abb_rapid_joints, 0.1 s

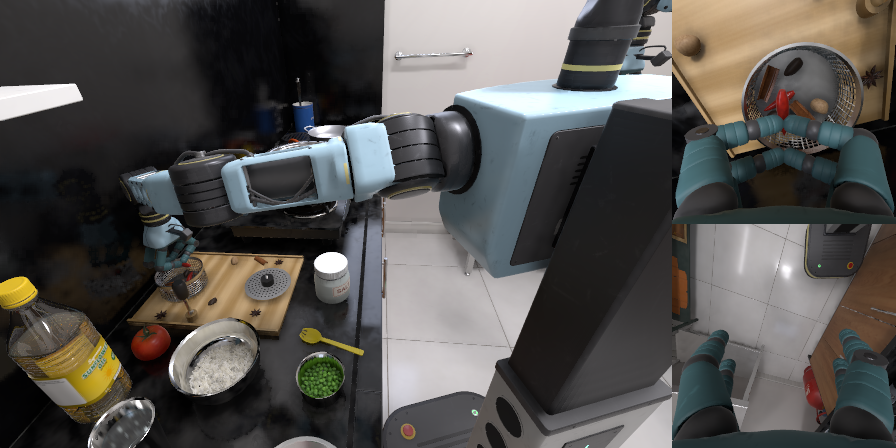R joints 24 126 -10 116 -53 91 105, 332 -401 337, 0 0 -100, 0 100 0, 112, tips 19 -66 131, 19 66 131, -19 66 131, -19 -66 131. L joints 51 80 -65 50 -86 76 110, 367 685 56, -1 0 -100, -80 60 0, 0, tips 19 7 109, 19 -8 109, -19 -6 108, -19 6 108. Torso joints 735. Base. Camera -300 404 535, 83 -16 -54, -22 -97 -5
T_ROB_R: MoveAbsJ [24.2,125.9,-10.1,116.2,-52.9,90.6,105.4], vmax, fine, tool0;
T_ROB_R: g_MoveTo 111.7;
T_ROB_R: Set_thumb [18.6,-65.8,131.2];
T_ROB_R: Set_index [18.6,65.7,131.2];
T_ROB_R: Set_middle [-18.6,65.7,131.2];
T_ROB_R: Set_ring [-18.6,-65.7,131.2];
T_ROB_L: MoveAbsJ [51.3,80.4,-64.8,49.7,-86.0,76.5,110.2], vmax, fine, tool0;
T_ROB_L: g_MoveTo 0.0;
T_ROB_L: Set_thumb [18.6,6.8,108.8];
T_ROB_L: Set_index [18.6,-8.2,108.7];
T_ROB_L: Set_middle [-18.6,-5.7,108.0];
T_ROB_L: Set_ring [-18.6,6.2,108.0];
Set_torso [734.7];
Set_base [0.0,0.0,0.0];

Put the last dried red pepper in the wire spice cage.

T_ROB_L: MoveAbsJ [51.0,80.8,-64.9,50.4,-85.8,75.9,110.6], vmax, fine, tool0;
T_ROB_L: g_MoveTo 6.2;
T_ROB_L: Set_thumb [18.6,11.9,108.8];
T_ROB_L: Set_index [18.6,-12.7,108.7];
T_ROB_L: Set_middle [-18.6,-9.7,107.9];
T_ROB_L: Set_ring [-18.6,10.3,107.9];
Set_base [0.0,0.1,0.0];
